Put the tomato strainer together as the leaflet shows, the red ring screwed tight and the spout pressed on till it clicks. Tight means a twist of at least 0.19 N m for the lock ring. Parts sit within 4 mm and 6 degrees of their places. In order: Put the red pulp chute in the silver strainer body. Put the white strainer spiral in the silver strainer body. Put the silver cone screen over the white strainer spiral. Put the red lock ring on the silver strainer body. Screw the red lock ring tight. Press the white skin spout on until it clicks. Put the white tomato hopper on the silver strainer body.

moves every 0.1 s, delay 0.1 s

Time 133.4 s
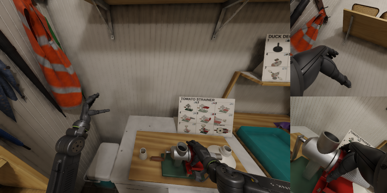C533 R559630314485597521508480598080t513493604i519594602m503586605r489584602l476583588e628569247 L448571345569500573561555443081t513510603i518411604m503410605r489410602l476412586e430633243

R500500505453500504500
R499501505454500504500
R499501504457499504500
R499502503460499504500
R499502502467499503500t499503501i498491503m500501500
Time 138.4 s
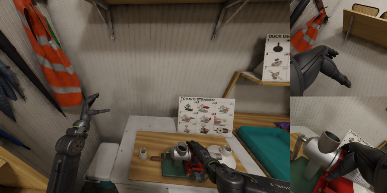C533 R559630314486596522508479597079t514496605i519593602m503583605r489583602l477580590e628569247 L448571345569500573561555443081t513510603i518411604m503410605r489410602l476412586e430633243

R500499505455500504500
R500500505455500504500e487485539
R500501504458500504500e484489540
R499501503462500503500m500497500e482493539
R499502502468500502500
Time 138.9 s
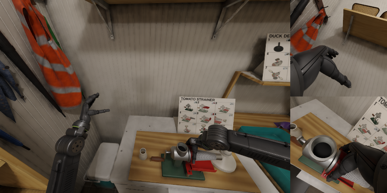C533 R559630314480589458507544590080t513494605i519593603m503581606r489580602l477578590e622563262 L448572345569500573561555443081t513510603i518411604m503410605r489410602l476412586e430632242

R499502501474499502500
R499501499484499502500
R499500498493500501500
hold
hold
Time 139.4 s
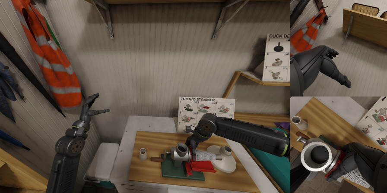C533 R558630314478575438506564576080t513494605i518593602m503581606r489580602l477579590e618564269 L448572345569500573561555443081t513510603i518411604m503410605r489410602l476412586e429632242

Rt500511502i500492503m500498500
Rt500504501i500497501m500499500l500501500
Rt500499500i500501500m500501500
Rt500499500m500501500r500502500
Rt500499500i500503499m500502500r500503500l500502499
Rt500499500i500504498m500503500r500503500
Rt500496498i500504497m500506500r500506500l500505498
Rt500489495i500507495m500513496r500514496l500511494
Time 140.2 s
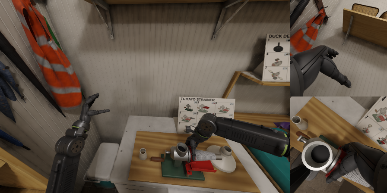C533 R558630314478576438506564576080t513489603i518599599m503586606r489585602l477582589e618564269 L448572345569500573561555443081t513510603i518411604m503410605r489410602l476412586e429633242

Rt500492496i500504496
Ri500504496
Ri500502498l500503497
Ri500500499l500503497
Ri500498500
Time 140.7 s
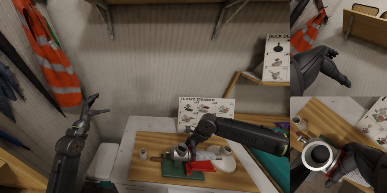C533 R558630314478576438506564577080t513482600i518600599m503597602r489597598l477591583e618564269 L448572345569500573561555443081t513510603i518411604m503410605r489410602l476412586e429633242

Rt500500499i500498500l500502499
Ri500497500
R500498498508500499500t501495497i500505495m500505496r500505497l499507494
R500496496518500498500i500506494
R500494493529500497500t499496497i500508493
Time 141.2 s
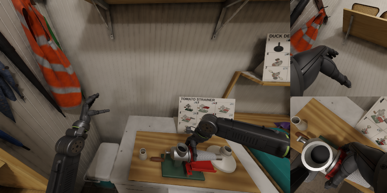C533 R559630314479581445507557582080t514478597i518600598m503600599r489601596l476597578e620564266 L448572345569500573561555443081t513510603i518411604m503410605r489410602l476412586e429632242

R500494491537500497500t499499499i500501499
R500496490544500497500
R499498490549499497500
R498500490551499497500
R497501491550499497500
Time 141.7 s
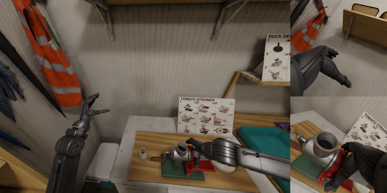C533 R559630313485599508508493599080t513477596i517601597m503602598r489602595l476599577e627567249 L448572345569500573561555443081t513510603i518411604m503410605r489410602l476412586e429632242

R497503492548499497500e500523484
R497504494546499497500t500501501m500499501r500499501l500499501
R496505496541499498500t500504502m501500500r500496503l500496503
R497505497534499499500t500506502i500498501m500499500r500495503l500495504
R498504498523499499500t500502501i500497502m500497502r500497502l500498502
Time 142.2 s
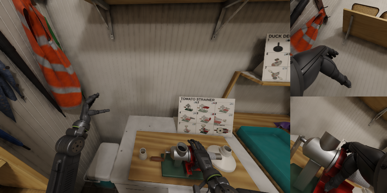C533 R558630313488573567505433574080t513481598i517601597m503601598r489598597l476595580e626578245 L448571345569500573561555443081t513510603i518411604m503410605r489410602l476412586e429632243

Rt500506504i500492505m500491506r500493504l500495504
Rt500508505i500490507m500489507r500489504l500491506
R500500499501501500500i500489506m500488505r500488503l500490506
Rt500507503i500492503m500488502r500489501l501491505
R499501499t500509502i500500499m500490501
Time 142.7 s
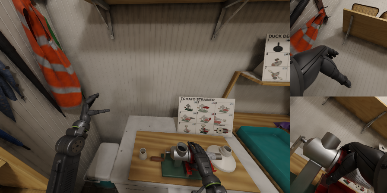C533 R558630313488566575505425566080t512490603i518592603m503586605r489584602l476584587e625581246 L448571345569500573561555443081t513510603i518411604m503410605r489410602l476412586e429633243

Rt500509501i500501499m500495500r500496500
Rt500499500i500497501m500501500r500501500l500500501
R500500499t500503501i500490504m500498500
Rt501514503i500489504m500496500
Rt501519503i500489504m500495500
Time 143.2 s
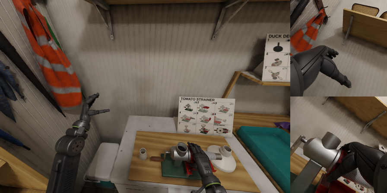C533 R558630313489566574505426567080t512493604i518592603m503582605r489583602l477581589e625581246 L448571345569500573561555443081t513510603i518411604m503410605r489410602l476412586e429633243

Rm500496500
R500500501495500500500t500515502i499487504m500495500
R500499501488500501500
R500498502479500501500
R501498502472500502500
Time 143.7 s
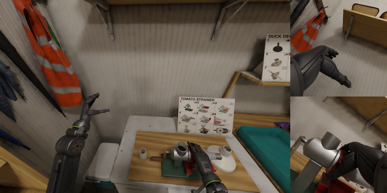C533 R558630313488575566506435575079t513496605i518592603m503582605r489583602l477581589e626578245 L448571345569500573561555443081t513510603i518411604m503410605r489410602l476412586e429633243

R501497503465500502500
R501497503461500503500
R500498504458500503500
R500498504456500504500
R500499505455500504500e493482531
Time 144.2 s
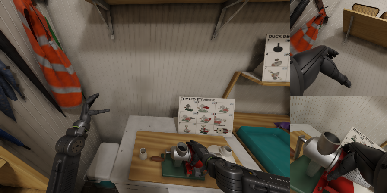C533 R559630314485598513508488599079t513496605i518592603m504582605r489583602l477581589e627569249 L448572345569500573561555443081t513510603i518411604m503410605r489410602l476412586e430633243

R500500505456500504500e489483537
R500500505459500503500
R500501504462500503500
R499501503467500503500t498515502i499489503
R499502502472500502500
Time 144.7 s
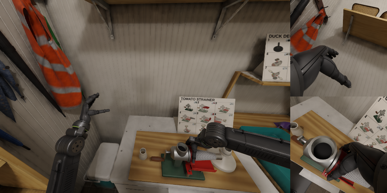C533 R558630314480587455507547588078t513496605i518591603m504582605r489583602l477581589e622564264 L448571345569500573561555443081t513510603i518411604m503410605r489410602l476412586e430633242

R500501501481500501500
hold
hold
R500502498t501515502i500493502m500494501
hold
Rt501513502i500494502m500495501
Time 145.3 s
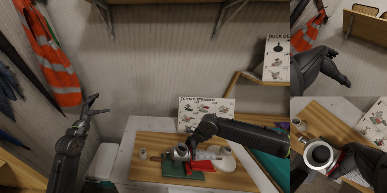C533 R558629314479579442506560580077t511496605i518589603m503583605r489583602l477581589e619564268 L448571345569500573561555443081t513510603i518411604m503410605r489410602l476412586e429633243

Rt500506501i500497501m500498500
Rt500499500i499500500m500500499l500501500
Rt500499500i500501500m500501500r500501500
Rt500499500i500501499m500502500r500502500l500502499
Rt500501500i500501499m500503500r500503500l500502499
Rt500499500i500503498m500504500r500505500l500503498
Rt501489495i500511493m500512496r500513496l500511493
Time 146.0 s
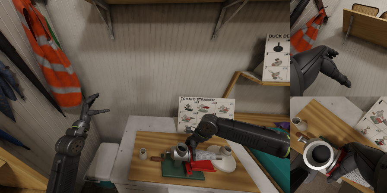C533 R558630314479578441506561579080t511492604i518592602m503586605r489585602l477583588e619564269 L448571345569500573561555443081t513510603i518411604m503410605r489410602l476412586e429633243

Rt501483491i500513492m500512495l499514490
Rt501485490i500509494m500511494r500509495
Rt500495496i500502499r500506496
Rt500501500i500498501r500504498
Ri500496503m500501500
